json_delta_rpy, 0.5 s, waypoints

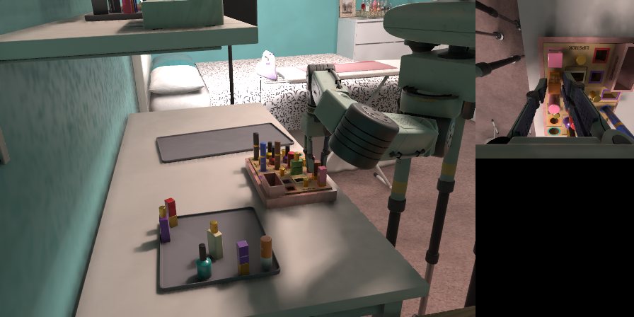R 385 -214 885, 0 -1 -100, 94 -34 0, 27. Base. Camera 1073 562 1344, -45 -80 -39, -86 50 -4

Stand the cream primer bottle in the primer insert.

{"arm": {"position": {"x": 3.8, "y": 1.4, "z": 43.0}, "rotation": {"roll": 0.0, "pitch": 0.1, "yaw": -0.5}}, "base": {"forward": -0.1, "left": -0.2, "turn_left": 0.0}}
